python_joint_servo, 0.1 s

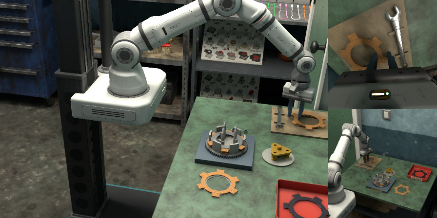R joints -10 56 77 0 48 -65, 699 113 28, -1 0 -100, -97 25 1, 28. Torso joints 509. Base. Camera 555 -1464 890, -20 85 -49, 97 24 1
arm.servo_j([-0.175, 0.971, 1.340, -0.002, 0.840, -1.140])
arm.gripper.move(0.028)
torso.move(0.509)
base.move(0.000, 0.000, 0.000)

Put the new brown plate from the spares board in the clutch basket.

arm.servo_j([-0.175, 0.951, 1.343, -0.002, 0.856, -1.140])
arm.gripper.move(0.000)
